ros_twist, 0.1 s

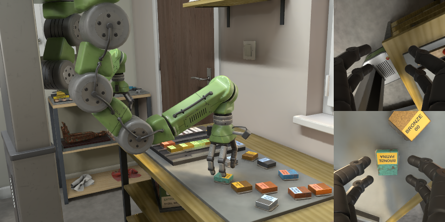R 430 -236 60, 0 1 -100, -88 -48 0, 58, tips 19 -37 146, 18 37 147, -18 37 147, -18 -37 147. L 358 444 132, 0 0 -100, 84 -54 0, 58, tips 18 38 147, 18 -37 147, -18 -37 147, -18 36 147. Base. Camera -228 -1062 498, 47 85 -23, 87 -49 -4

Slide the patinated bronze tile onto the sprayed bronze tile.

right_twist: {linear: {x: 0.000, y: 0.000, z: 0.000}, angular: {x: 0.00, y: 0.00, z: 0.00}}
right_gripper: {position: 0.059}
right_thumb: {thumb_x: 0.000, thumb_y: 0.000, thumb_z: 0.000}
right_index: {index_x: 0.000, index_y: 0.000, index_z: 0.000}
right_middle: {middle_x: 0.000, middle_y: 0.000, middle_z: 0.000}
right_ring: {ring_x: 0.000, ring_y: 0.000, ring_z: 0.000}
left_twist: {linear: {x: 0.000, y: 0.000, z: 0.000}, angular: {x: 0.00, y: 0.00, z: 0.00}}
left_gripper: {position: 0.058}
left_thumb: {thumb_x: 0.000, thumb_y: 0.000, thumb_z: 0.000}
left_index: {index_x: 0.000, index_y: 0.000, index_z: 0.000}
left_middle: {middle_x: 0.000, middle_y: 0.000, middle_z: 0.000}
left_ring: {ring_x: 0.000, ring_y: 0.000, ring_z: 0.000}
cmd_vel: {linear: {x: 0.000, y: 0.000}, angular: {z: 0.00}}
